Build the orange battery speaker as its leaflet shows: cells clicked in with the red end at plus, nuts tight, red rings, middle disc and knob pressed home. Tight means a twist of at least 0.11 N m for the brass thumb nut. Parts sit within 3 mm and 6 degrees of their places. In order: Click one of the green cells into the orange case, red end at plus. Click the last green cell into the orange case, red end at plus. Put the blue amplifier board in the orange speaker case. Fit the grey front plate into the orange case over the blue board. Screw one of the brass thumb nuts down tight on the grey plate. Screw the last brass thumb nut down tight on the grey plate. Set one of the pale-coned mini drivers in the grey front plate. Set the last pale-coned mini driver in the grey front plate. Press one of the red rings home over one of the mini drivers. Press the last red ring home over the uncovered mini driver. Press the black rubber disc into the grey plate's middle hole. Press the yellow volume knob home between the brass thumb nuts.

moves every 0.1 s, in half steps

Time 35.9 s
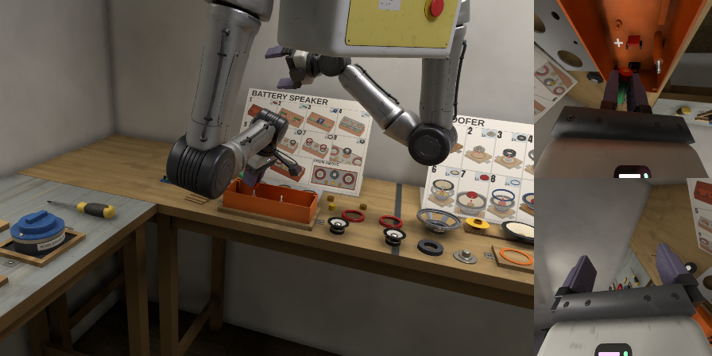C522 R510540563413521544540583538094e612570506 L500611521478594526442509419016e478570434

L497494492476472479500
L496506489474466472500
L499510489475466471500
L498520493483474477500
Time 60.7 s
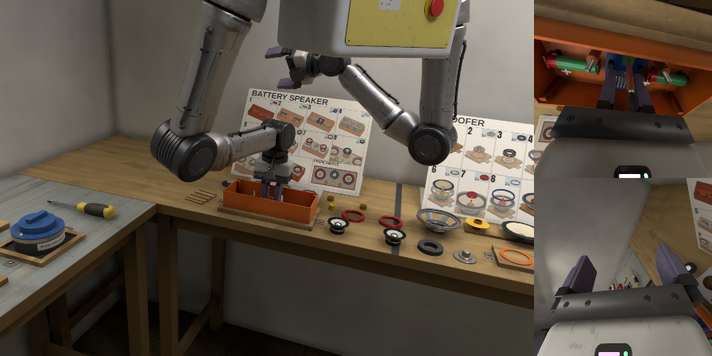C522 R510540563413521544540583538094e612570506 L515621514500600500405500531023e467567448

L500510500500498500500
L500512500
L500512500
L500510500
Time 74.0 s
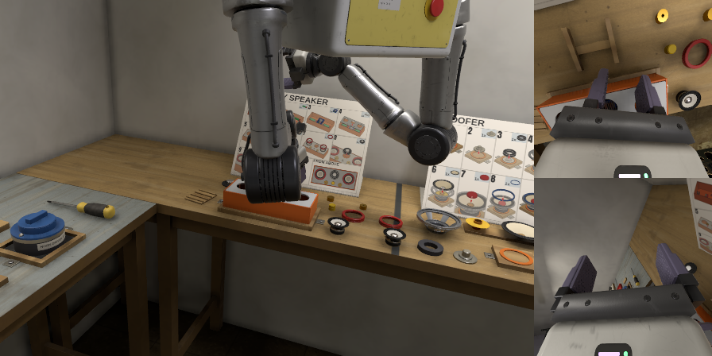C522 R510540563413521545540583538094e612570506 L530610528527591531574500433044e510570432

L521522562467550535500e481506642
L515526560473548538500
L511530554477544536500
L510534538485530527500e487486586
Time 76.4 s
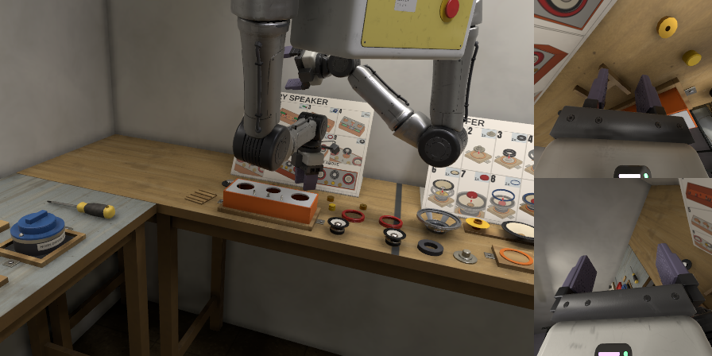C522 R519540560413521544540583538094e619570504 L543621541500600500538500407044e505568468

B459465500
B456461499
B455460499
B456462500
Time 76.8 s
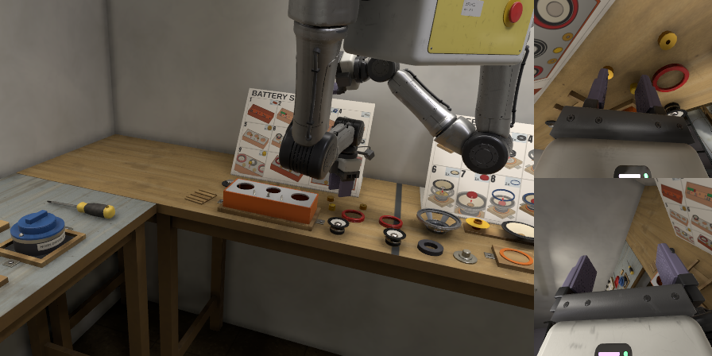C522 R544540553413521545540583538094e642570496 L568621533500600500538500407044e529568461

B461467500
B469473500
B479481500
B489490500
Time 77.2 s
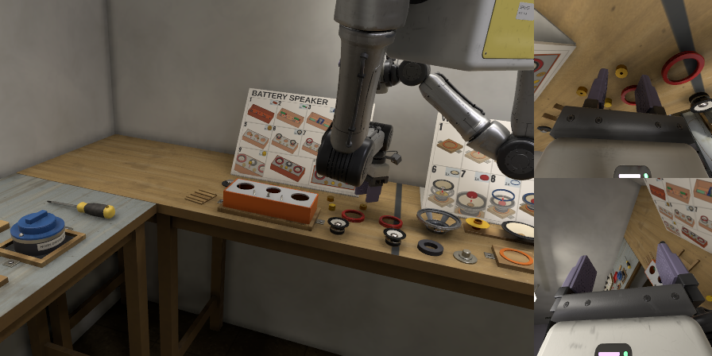C522 R560541547413521545540583538094e660570490 L584621528500600500538500407044e547568455

hold
hold
hold
hold
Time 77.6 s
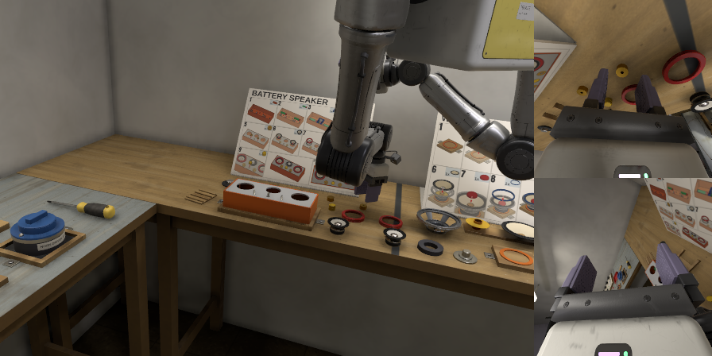C522 R559540547413521545540583538094e661570490 L583621528500600500538500407044e548568455

hold
hold
L500502500500500500492
L499518502
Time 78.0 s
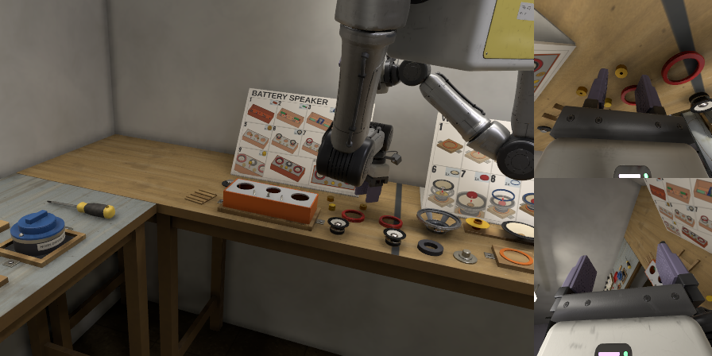C522 R559540547413521545540583538094e661570490 L583622528500600500538500407043e548568455

L497534500
L497536500
L500532500
L502520501
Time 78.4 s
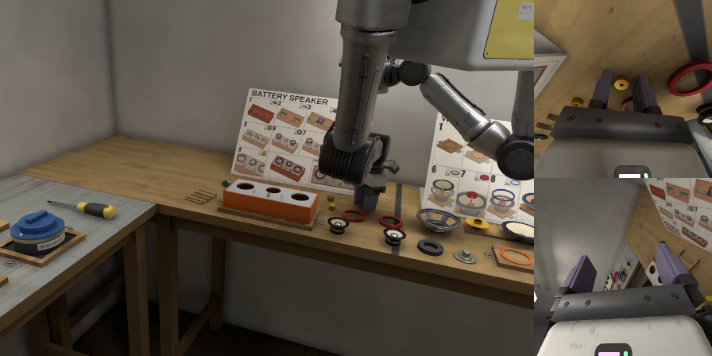C522 R559540547413521545540583538094e661570490 L583629528500600500538500407036e549567456

L500508500
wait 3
L500500500500500500478
hold
hold
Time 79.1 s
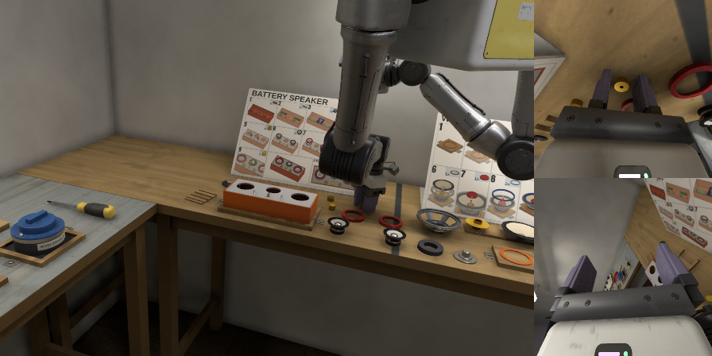C522 R559540547413521545540583538094e661570490 L583630528500600500538500407036e549567456

hold
hold
hold
L500496500
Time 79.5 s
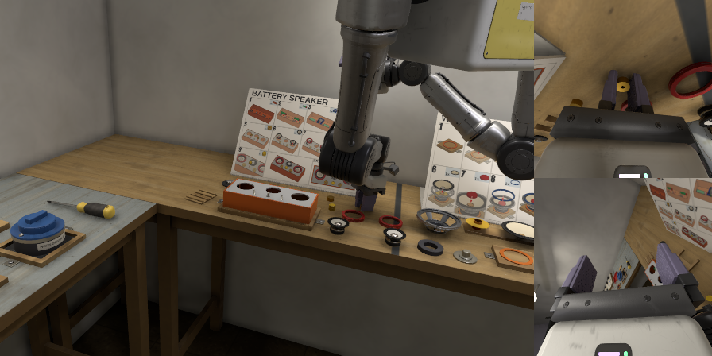C522 R559540547413521545540583538094e661570490 L583630528500600500538500407020e549567456

L500476500500500500493
L496452499500496500504
L477438491500486500500e480506480
L452438480500474500500e470510467
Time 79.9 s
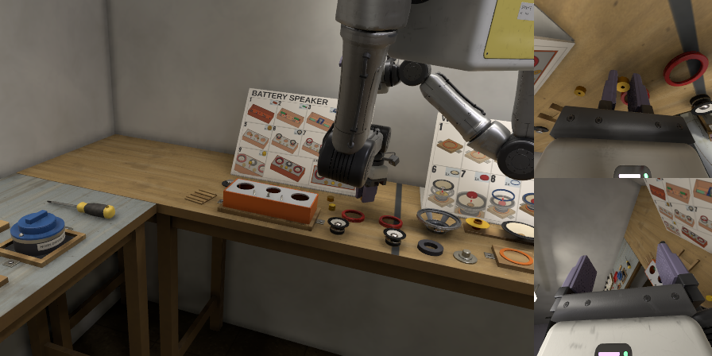C522 R560540547413521545540583538094e661570490 L581621527500600500542500409019e547568453

L421452467500456500500e467514449
L397464457499442502500e468514436
L384474451499436502500
L380478450500432500500e505510426
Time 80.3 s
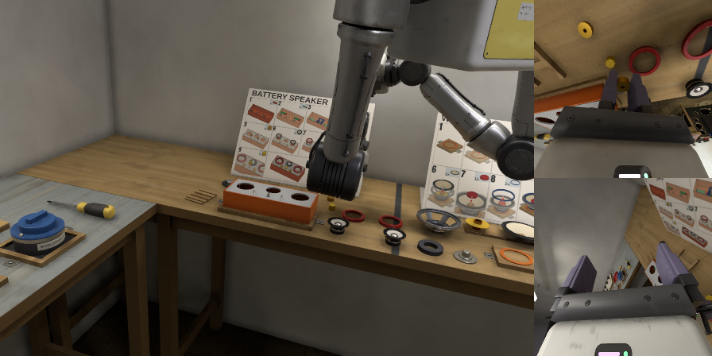C522 R559540547413521545540583538094e661571490 L561612519500600500573500432019e540571440

L377480450500430500500e550506432
L378482449499430502500e581500451
L381486449499432502500e589494479
L388490450499436502500e560494494
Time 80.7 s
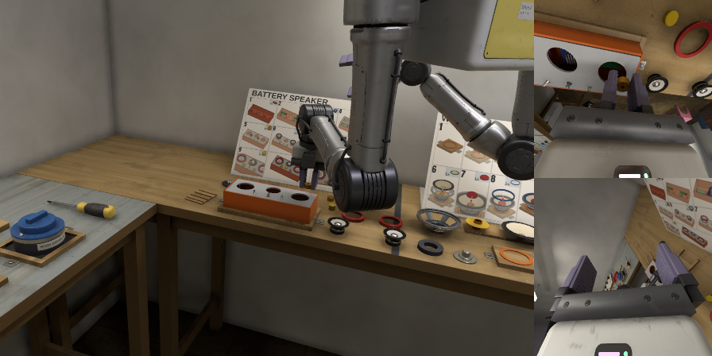C522 R559540547413521545540583538094e661570490 L535608509501600501597499476019e554571430

L412500459497450503500
L437508473497466503500
L466508487499482502500
L490504497
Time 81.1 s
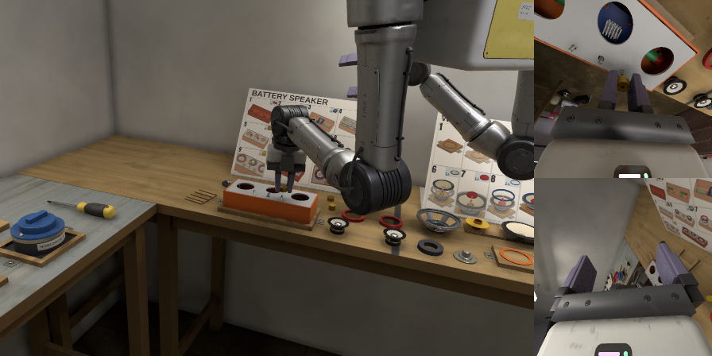C522 R559540547413521545540583538094e661570490 L521608502500600500600500503019e557571429

hold
hold
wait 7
L500502503
L500506503
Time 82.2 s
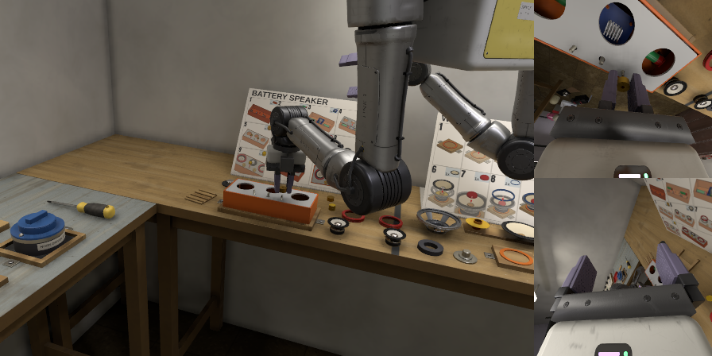C522 R559540547413521545540583538094e661570490 L521609502500600500600500504019e557571430

L500508503
L499510502
L500510500
L500510500
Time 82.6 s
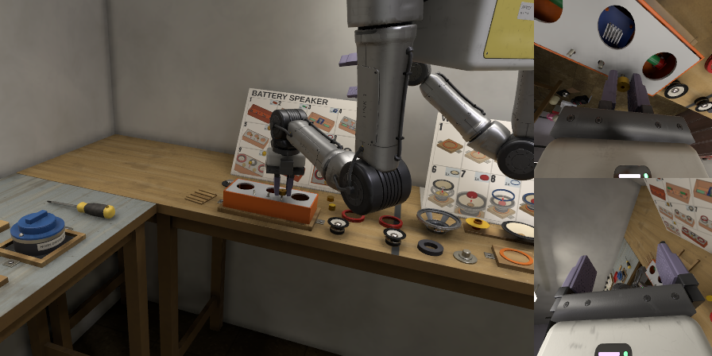C522 R559540547413521545540583538094e661570490 L521611503500600500600500504019e557571430

L500510500
L500510500
L500510500
L500510500
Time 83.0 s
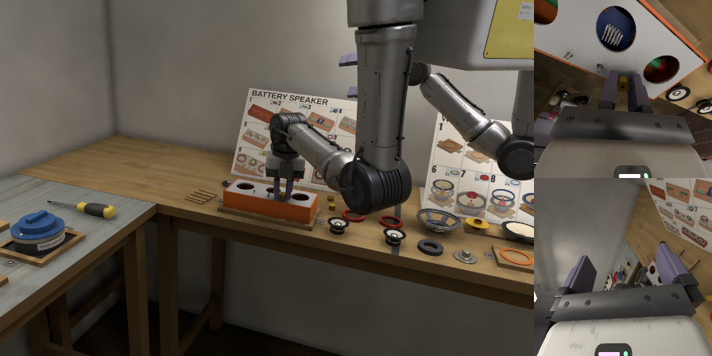C522 R559540547413521545540583538094e661570490 L521613503500600500600500504019e557571430

L500508500
L500506500
L501504498
hold
hold
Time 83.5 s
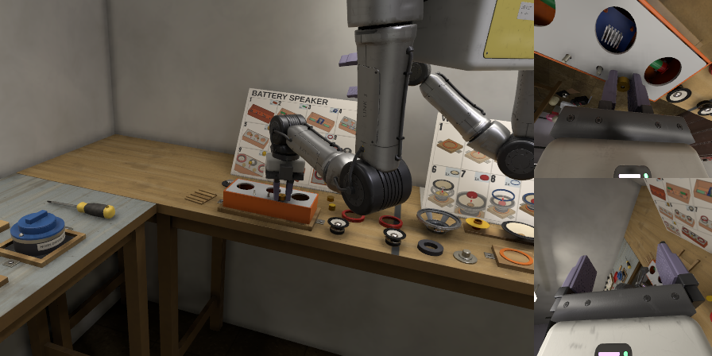C522 R559540547413521545540583538094e661570490 L521614503500600500600500504019e557571429

L501502498501532498500e470504485
L503502500501568498500
L501502498500594500500e421504470
L503502500500608500500
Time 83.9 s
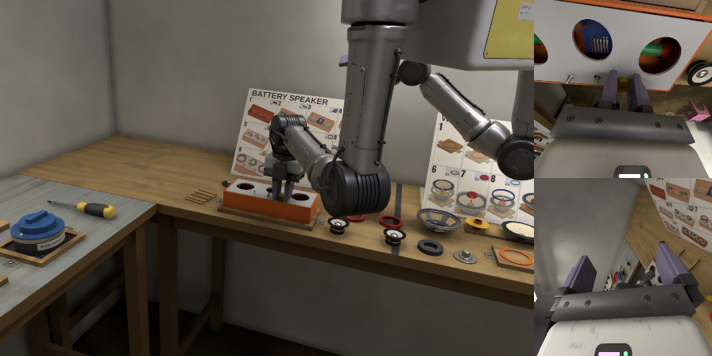C522 R559540547413521545540583538094e661570490 L521614503500600500588500452019e547572425

L501502498500614500500
L501502498500616500500e402490480
L501502498500616500500
L501502498500616500500
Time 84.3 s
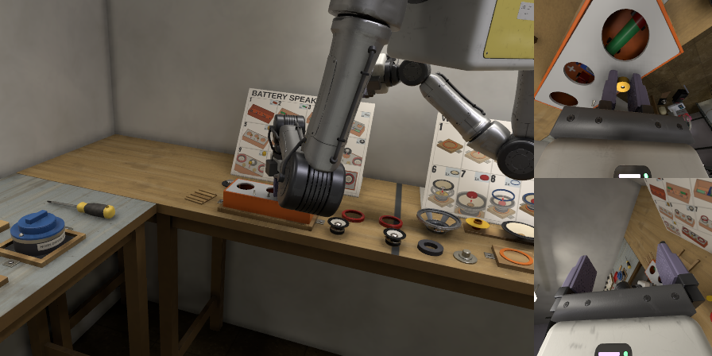C522 R559540547413521545540583538094e661570490 L521614502500600500522500402019e527570421

L501502498500616500500
L500502497500616500500e409472502
L500502497500614500500
L500502497500616500500
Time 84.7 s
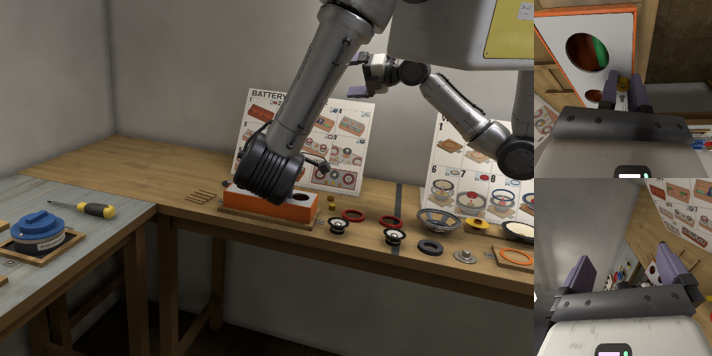C522 R559540547413521545540583538094e661570490 L521614502500600500440500420019e508564421

L500502497500614500500
L498502499500614500500
L498502499500614500500
L498502499500614500500
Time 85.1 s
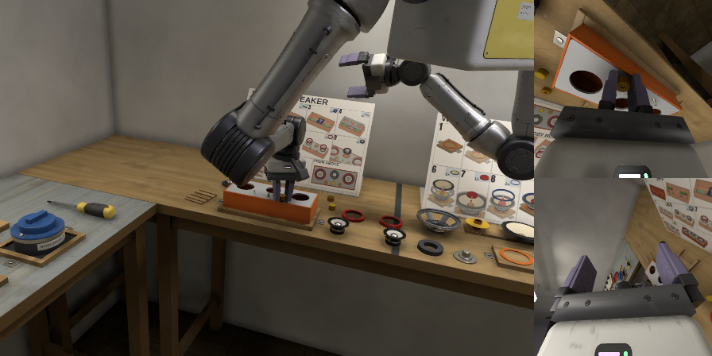C522 R559540547413521545540583538094e661570490 L521614502500600500400500493019e494557425

L498502499500616500500
L498502499500616500500
L500502500500614500500
L500502500500614500500
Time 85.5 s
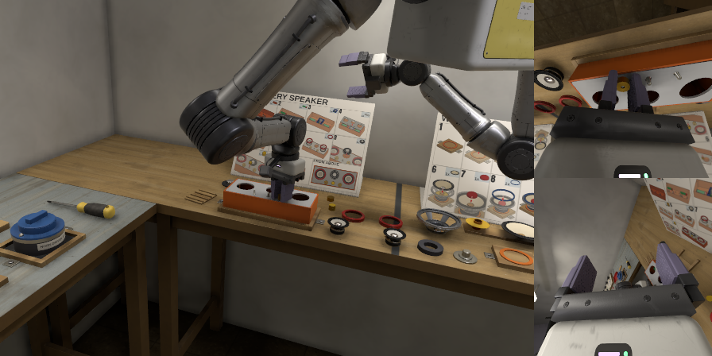C522 R559540547413521545540583538094e661570490 L520614502500600500430500571019e484550431

L500502500500614500500
L500502500500614500500
L500502500500614500500
L502502501500616500500
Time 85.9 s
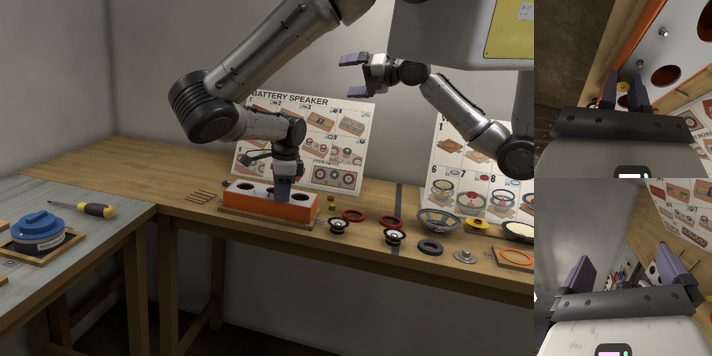C522 R559540547413521545540583538094e661570490 L520614502500600500508500600019e478543437

L502502501500616500500
L502502501500614500500
L502502501500614500500e477466536
L502502501500614500500
